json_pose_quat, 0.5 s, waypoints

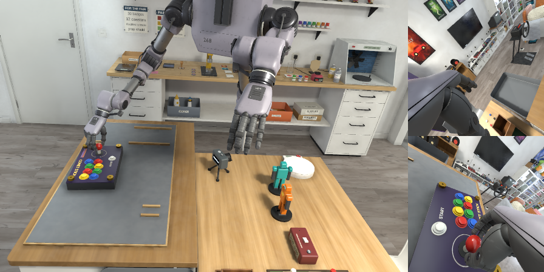R 331 -477 977, 0 0 -100, 100 -2 0, 38, tips 15 21 124, 23 73 126, 5 73 125, -11 40 66, -27 38 59. L 589 256 1362, 0 0 -100, -100 0 0, 96, tips 15 12 123, 26 -105 124, 5 -106 125, -16 -106 122, -40 -102 103. Base. Camera 1241 411 1723, -81 -32 -48, -40 91 7
{"right": {"position": [0.331, -0.477, 0.977], "rotation": [0.000, 0.715, 0.699, 0.000], "gripper": 0.038, "thumb": [0.015, 0.021, 0.124], "index": [0.023, 0.073, 0.126], "middle": [0.005, 0.073, 0.125], "ring": [-0.011, 0.040, 0.066], "little": [-0.027, 0.038, 0.059]}, "left": {"position": [0.589, 0.256, 1.362], "rotation": [0.000, -0.707, 0.707, 0.000], "gripper": 0.096, "thumb": [0.015, 0.012, 0.123], "index": [0.026, -0.105, 0.124], "middle": [0.005, -0.106, 0.125], "ring": [-0.016, -0.106, 0.122], "little": [-0.040, -0.102, 0.103]}, "base": [0.000, 0.000, 0.000]}

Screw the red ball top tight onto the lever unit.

{"right": {"rotation": [-0.001, 0.716, 0.699, 0.000], "gripper": 0.014, "thumb": [0.016, 0.036, 0.122], "index": [0.022, 0.063, 0.124], "middle": [0.005, 0.063, 0.124]}}
